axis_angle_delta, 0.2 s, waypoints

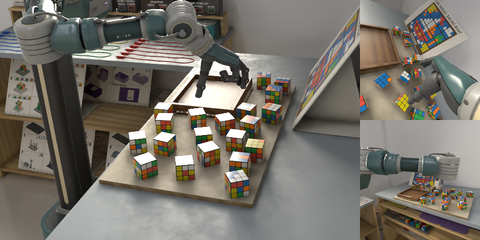R 591 -266 150, -3 4 -100, 70 71 1, 96, tips 15 -12 123, 24 105 124, 6 106 125, -10 40 66, -21 39 60. Base. Camera 942 -1361 657, -35 82 -46, 93 36 -6

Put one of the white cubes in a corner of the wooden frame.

position: 0.9 1.0 0.1; rotation: -0.50 -0.24 0.83 4.4; thumb: 0.0 0.0 0.0; index: 0.0 0.0 0.0; middle: -0.1 0.0 0.0; ring: 0.0 0.0 0.0; little: 0.0 0.0 0.0
base: 0.0 0.0 0.0
